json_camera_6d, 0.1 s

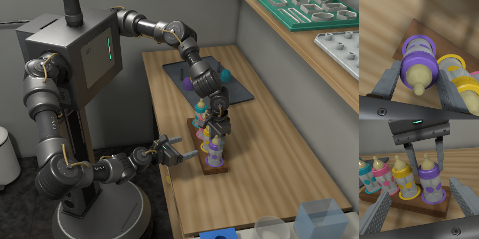R 26 101 1340, 79 -19 58, 59 49 -64, 88. L 145 90 1406, 0 80 61, -47 -54 70, 53. Base. Camera 1855, 1 -80 -61
{"right": {"position": [0.026, 0.101, 1.340], "rotation": [0.163, -0.853, -0.496, 0.589, 0.487, -0.645], "gripper": 0.088}, "left": {"position": [0.145, 0.090, 1.406], "rotation": [-0.882, 0.285, -0.376, -0.472, -0.535, 0.701], "gripper": 0.053}, "base": [0.000, 0.000, 0.000]}

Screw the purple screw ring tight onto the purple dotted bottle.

{"right": {"position": [0.027, 0.102, 1.341], "rotation": [0.164, -0.853, -0.496, 0.589, 0.488, -0.644], "gripper": 0.088}, "left": {"position": [0.145, 0.084, 1.401], "rotation": [-0.797, 0.365, -0.481, -0.604, -0.485, 0.633], "gripper": 0.044}, "base": [0.000, 0.000, 0.000]}
